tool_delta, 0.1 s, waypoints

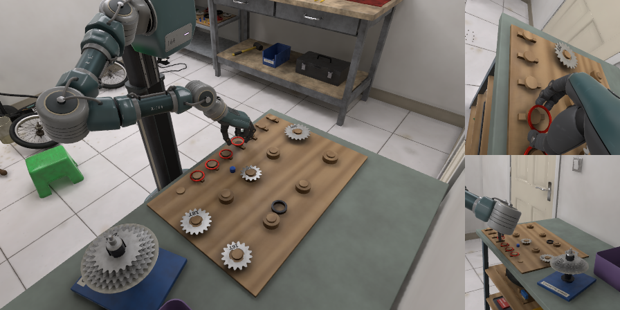R -8 612 749, 1 100 -1, 94 0 35, 37, tips 15 22 124, 24 73 125, 6 74 125, -10 43 56, -22 42 51. Base. Camera 653, -2 67 74, 100 4 0

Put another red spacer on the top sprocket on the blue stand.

R435426452500500499485t501508498i500495499m500495499r500501500l501499501 B500500500
